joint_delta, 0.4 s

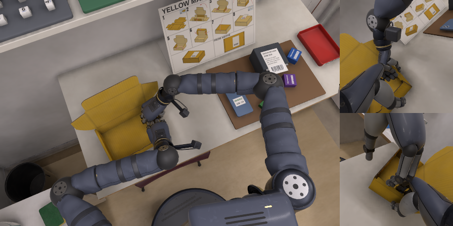R joints 82 33 -97 89 106 -53 -44, 518 -52 891, 0 -7 -100, -3 100 -7, 17, tips 14 34 123, 21 66 125, 4 66 125, -13 65 121, -28 65 109. L joints 74 19 -88 124 34 -94 86, 428 -39 949, 7 -3 -100, -96 26 -7, 60, tips 15 -9 125, 21 -85 125, 4 -84 125, -13 -85 122, -28 -87 109. Torso joints 696. Base. Camera 173 81 1945, 31 -18 -94, -49 -87 0

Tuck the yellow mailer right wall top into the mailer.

R498497502492504498494483t501516494i500488496m500494499r500498499l500498500 L483506479486483521499499t500500500i500500501m500500500r500499500l500500500 B500500500
